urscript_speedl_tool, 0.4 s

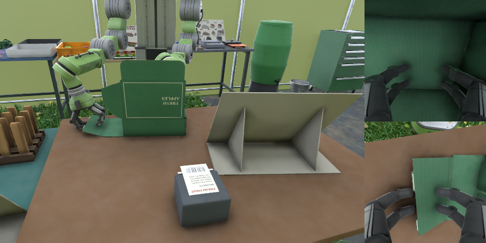R -364 479 872, 24 97 2, 97 -24 9, 40, tips 18 -28 131, 18 28 131, -18 28 131, -18 -28 130. L -55 468 877, 1 98 -20, 100 1 9, 66, tips 18 41 142, 18 -41 142, -18 -41 143, -18 41 142. Base. Camera 486, 2 45 89, 100 -3 0

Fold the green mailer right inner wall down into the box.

speedl(in_tool([0.002, 0.101, 0.007, -0.09, -0.01, 0.00]), a=5) # right
rq_move(174) # right
set_thumb([0.000, 0.000, 0.000]) # right
set_index([0.000, 0.000, 0.000]) # right
set_middle([0.000, 0.000, 0.000]) # right
set_ring([0.000, 0.000, 0.000]) # right
speedl(in_tool([0.000, 0.000, 0.000, 0.00, 0.00, 0.00]), a=5) # left
rq_move(88) # left
set_thumb([0.000, 0.000, 0.000]) # left
set_index([0.000, -0.003, 0.000]) # left
set_middle([0.000, 0.000, 0.000]) # left
set_ring([0.000, 0.000, 0.000]) # left
set_base([0.000, 0.000, 0.000])
